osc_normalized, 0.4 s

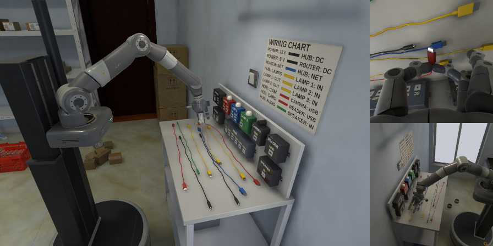R 679 331 61, 21 -1 -98, 14 99 2, 0, tips 0 -10 158, 30 92 177, 0 11 158, -30 93 177. Camera 507 -860 671, 4 89 -45, 100 -4 -1

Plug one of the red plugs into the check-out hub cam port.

[-0.093, -0.276, -0.001, -0.002, 0.003, 0.425, 1.00, 0.000, 0.039, -0.026, 0.000, 0.010, -0.006, 0.000, -0.058, -0.040, 0.000, 0.000, 0.000]
